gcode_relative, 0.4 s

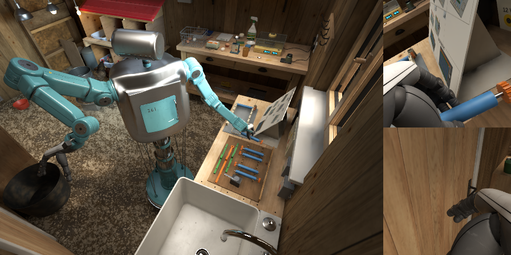R 352 -489 507, 50 -41 -76, -63 -78 0, 96, tips 15 -12 123, 21 106 124, 4 106 125. L 285 555 96, 23 18 -96, 57 -82 -1, 17, tips 15 -28 124, 25 -60 126, 6 -60 125. Base. Camera 919 -201 1139, -62 30 -72, 46 89 -2

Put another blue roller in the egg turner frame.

T2 G91 G1 X-94.7 Y14.7 Z34.6 A-3.1 B4.5 C-0.3 S1.8
